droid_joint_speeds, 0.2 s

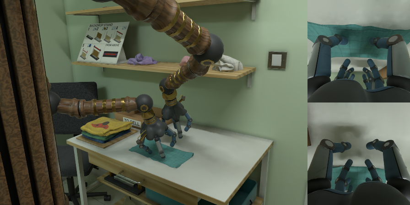R joints 16 65 -111 70 52 -57 -152, 762 -4 68, 31 0 -95, -67 -71 -22, 70, tips 0 -45 179, 44 0 179, 0 44 179, -44 0 179. L joints 43 19 -92 93 1 -78 7, 604 -1 33, 39 0 -92, -65 71 -27, 93, tips 0 55 178, 56 -1 178, 0 -58 179, -58 0 179. Torso joints 522. Base. Camera -357 -725 617, 76 59 -28, 61 -79 -4

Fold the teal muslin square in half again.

[0.00, 0.00, 0.00, 0.00, 0.00, 0.00, 0.00, 0.65, 0.000, 0.000, 0.000, 0.000, 0.000, 0.000, 0.000, 0.000, 0.000, 0.000, 0.000, 0.000, 0.01, -0.01, -0.02, 0.01, -0.01, -0.01, 0.00, 0.58, 0.000, -0.044, -0.011, -0.045, -0.002, -0.015, 0.000, 0.036, -0.011, 0.041, 0.000, -0.011, 0.000, 0.000, 0.000, 0.00]
